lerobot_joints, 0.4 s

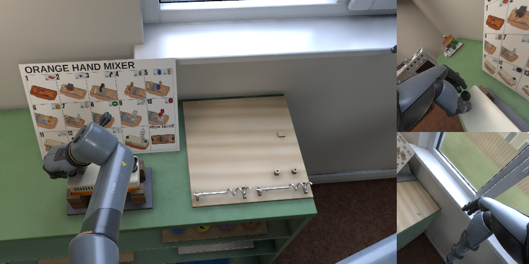R joints 25 90 27 107 -89 104 -157, 421 -331 405, 0 0 -100, 100 -1 0, 96, tips 17 -13 122, 29 106 123, 6 107 125, -18 107 121. L joints 100 90 -113 103 66 -68 100, 607 481 157, 2 -1 -100, -51 -86 0, 31, tips 17 -23 124, 26 -70 125, 6 -71 125, -13 -40 66. Torso joints 601. Camera 104 381 1011, 48 -24 -84, -41 -91 4
{"right_j1.pos": 25.0, "right_j2.pos": 90.4, "right_j3.pos": 26.6, "right_j4.pos": 106.5, "right_j5.pos": -88.8, "right_j6.pos": 103.9, "right_j7.pos": -156.7, "right_grip.pos": 100, "right_thumb_x.pos": 16.9, "right_thumb_y.pos": -12.7, "right_thumb_z.pos": 121.9, "right_index_x.pos": 29.1, "right_index_y.pos": 106.0, "right_index_z.pos": 123.5, "right_middle_x.pos": 5.6, "right_middle_y.pos": 107.0, "right_middle_z.pos": 124.6, "right_ring_x.pos": -18.0, "right_ring_y.pos": 106.8, "right_ring_z.pos": 121.1, "left_j1.pos": 99.9, "left_j2.pos": 90.1, "left_j3.pos": -113.3, "left_j4.pos": 102.9, "left_j5.pos": 65.9, "left_j6.pos": -68.3, "left_j7.pos": 99.7, "left_grip.pos": 32, "left_thumb_x.pos": 17.0, "left_thumb_y.pos": -23.1, "left_thumb_z.pos": 123.6, "left_index_x.pos": 25.6, "left_index_y.pos": -70.2, "left_index_z.pos": 124.9, "left_middle_x.pos": 5.6, "left_middle_y.pos": -70.7, "left_middle_z.pos": 124.7, "left_ring_x.pos": -13.1, "left_ring_y.pos": -40.3, "left_ring_z.pos": 66.4, "t1.pos": 600.6}

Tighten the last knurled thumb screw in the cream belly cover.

{"right_j1.pos": 24.9, "right_j2.pos": 90.3, "right_j3.pos": 26.8, "right_j4.pos": 106.6, "right_j5.pos": -88.8, "right_j6.pos": 104.0, "right_j7.pos": -156.6, "right_grip.pos": 100, "right_thumb_x.pos": 16.8, "right_thumb_y.pos": -12.7, "right_thumb_z.pos": 121.9, "right_index_x.pos": 29.1, "right_index_y.pos": 105.9, "right_index_z.pos": 123.5, "right_middle_x.pos": 5.6, "right_middle_y.pos": 107.0, "right_middle_z.pos": 124.6, "right_ring_x.pos": -18.0, "right_ring_y.pos": 106.8, "right_ring_z.pos": 121.1, "left_j1.pos": 99.0, "left_j2.pos": 82.9, "left_j3.pos": -111.5, "left_j4.pos": 96.7, "left_j5.pos": 71.7, "left_j6.pos": -80.8, "left_j7.pos": 114.2, "left_grip.pos": 32, "left_thumb_x.pos": 17.6, "left_thumb_y.pos": -22.6, "left_thumb_z.pos": 123.6, "left_index_x.pos": 25.2, "left_index_y.pos": -70.3, "left_index_z.pos": 124.8, "left_middle_x.pos": 5.6, "left_middle_y.pos": -69.9, "left_middle_z.pos": 124.6, "left_ring_x.pos": -13.4, "left_ring_y.pos": -40.8, "left_ring_z.pos": 65.9, "t1.pos": 600.6}
